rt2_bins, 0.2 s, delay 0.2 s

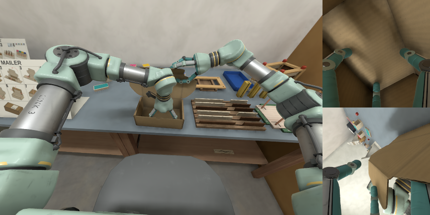R 586 -40 228, 6 93 -37, -95 -6 -31, 73, tips 0 -45 147, 33 23 146, -44 19 146. L 485 10 22, 13 -1 -99, 99 -5 13, 111, tips 0 64 147, 56 -33 147, -54 -30 147. Base. Head 3 45. Camera 103 4 465, 71 4 -70, 5 -100 0

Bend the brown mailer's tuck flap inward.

0 128 128 121 130 138 125 121 128 128 128 130 128 128 131 130 128 128 128 128 128 128 128 57 128 128 128 127 128 127 128 127 128 128 128 128 128 128
